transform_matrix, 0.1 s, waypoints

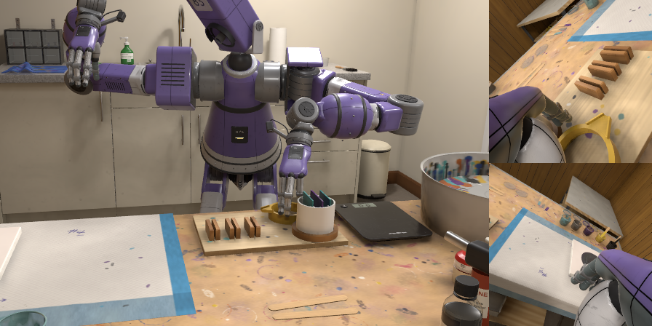R 282 -391 1066, 0 0 -100, 100 0 0, 96, tips 15 -12 123, 21 106 124, 4 106 125, -13 107 122. L 471 132 807, 0 0 -100, -98 18 0, 96, tips 15 12 123, 23 -102 125, 7 -106 125, -10 -40 66. Base. Camera 1659 49 1250, -96 -2 -28, -3 100 2
right matrix: -0.001 1.000 0.000 0.282 1.000 0.001 0.000 -0.391 0.000 0.000 -1.000 1.066; gripper: 0.096; thumb: 0.015 -0.012 0.123; index: 0.021 0.106 0.124; middle: 0.004 0.106 0.125; ring: -0.013 0.107 0.122
left matrix: -0.180 -0.984 -0.004 0.471 -0.984 0.180 0.001 0.132 0.000 0.004 -1.000 0.807; gripper: 0.096; thumb: 0.015 0.012 0.123; index: 0.023 -0.102 0.125; middle: 0.007 -0.106 0.125; ring: -0.010 -0.040 0.066
base: 0.000 0.000 0.000

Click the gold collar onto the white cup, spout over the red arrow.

left matrix: -0.179 -0.984 -0.002 0.472 -0.984 0.179 0.000 0.132 0.000 0.002 -1.000 0.787; index: 0.024 -0.106 0.124; ring: -0.010 -0.040 0.065
